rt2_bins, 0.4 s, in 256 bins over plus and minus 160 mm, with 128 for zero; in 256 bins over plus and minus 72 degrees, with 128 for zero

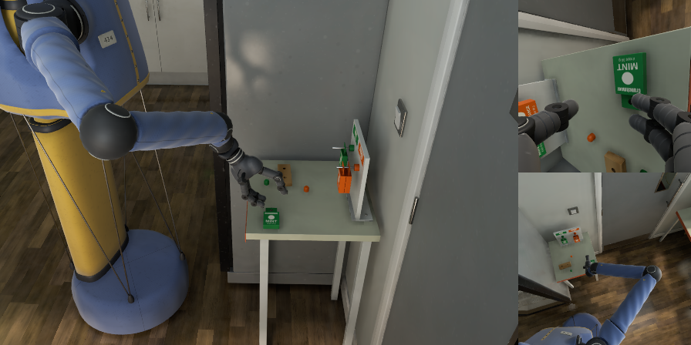R 741 -132 90, 59 15 -79, -79 -6 -60, 70, tips 0 -47 177, 15 45 178, -15 45 178. Base. Camera 1073 -1337 1073, -24 78 -58, 95 30 0

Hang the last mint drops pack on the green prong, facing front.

0 122 110 124 117 136 141 138 128 128 128 128 128 128 128 128 128 128 128 128
